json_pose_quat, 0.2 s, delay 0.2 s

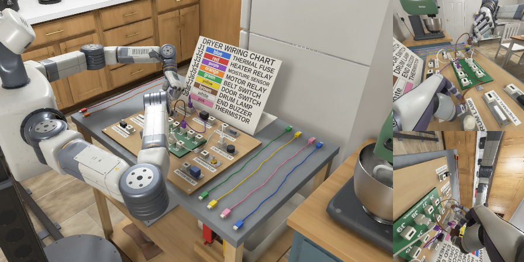R 483 -158 151, 76 13 -64, -17 99 0, 5, tips 16 33 124, 16 60 125, 6 45 66, -10 42 58, -22 41 53. L 568 50 61, -55 -12 -83, -17 99 -4, 4, tips 15 -34 124, 16 -60 125, 7 -45 63, -10 -42 56, -22 -42 51. Base. Camera -27 -1065 789, 46 68 -57, 82 -57 -2
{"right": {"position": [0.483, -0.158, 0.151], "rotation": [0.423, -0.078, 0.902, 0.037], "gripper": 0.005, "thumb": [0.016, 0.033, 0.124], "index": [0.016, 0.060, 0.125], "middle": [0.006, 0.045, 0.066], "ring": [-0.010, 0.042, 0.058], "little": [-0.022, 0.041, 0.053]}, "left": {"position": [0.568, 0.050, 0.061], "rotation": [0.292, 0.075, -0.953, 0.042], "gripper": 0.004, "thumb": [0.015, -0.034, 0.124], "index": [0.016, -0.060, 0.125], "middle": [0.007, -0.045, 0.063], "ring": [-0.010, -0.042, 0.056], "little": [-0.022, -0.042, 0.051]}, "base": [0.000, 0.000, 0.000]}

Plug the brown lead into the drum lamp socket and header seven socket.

{"right": {"gripper": 0.000, "thumb": [0.016, 0.037, 0.123], "index": [0.017, 0.055, 0.124], "little": [-0.021, 0.041, 0.053]}, "left": {"position": [0.567, 0.050, 0.060], "rotation": [0.161, 0.075, -0.983, 0.035], "gripper": 0.000, "thumb": [0.016, -0.046, 0.121], "index": [0.017, -0.049, 0.122], "ring": [-0.011, -0.042, 0.056], "little": [-0.021, -0.041, 0.052]}}
